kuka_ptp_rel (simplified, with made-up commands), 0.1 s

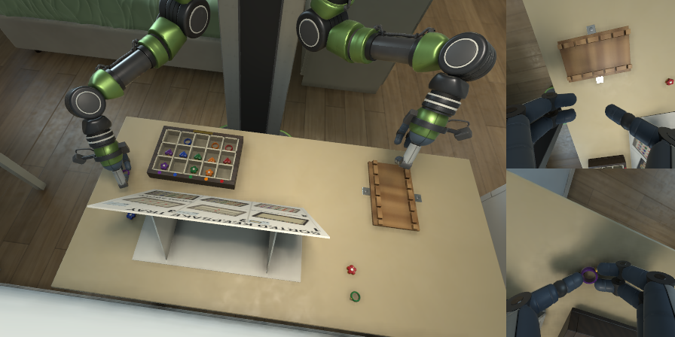R joints 31 -15 103 36 -69 114, 385 -330 3, 0 0 -100, -89 -46 0, 15, tips 0 -18 129, 12 17 130, -12 12 131. L joints 46 -17 133 35 -94 126, 323 379 171, 0 0 -100, 95 -30 0, 36, tips 0 27 129, 12 -26 131, -12 -26 131. Torso joints 686. Base. Camera 716 54 730, -48 -3 -88, -11 99 3

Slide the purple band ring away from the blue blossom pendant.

R: PTP_REL {A1 1.42, A2 0.19, A3 -0.14, A4 0.71, A5 -2.12, A6 -2.90}
R: GRIP(0.5)
L: GRIP(36.2)
